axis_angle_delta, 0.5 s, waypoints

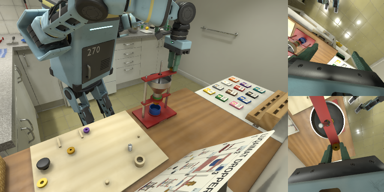R 560 -40 243, 0 0 -100, -85 53 0, 25. L 390 190 349, 0 0 -100, 0 100 0, 110. Base. Camera 730 -638 488, -37 74 -56, 87 49 6

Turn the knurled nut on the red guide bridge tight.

right position: 0.0 -0.1 -0.1; rotation: 0.00 0.00 1.00 21.3; gripper: 4.0
left position: 0.0 -0.1 0.1
base: 0.0 0.0 0.0
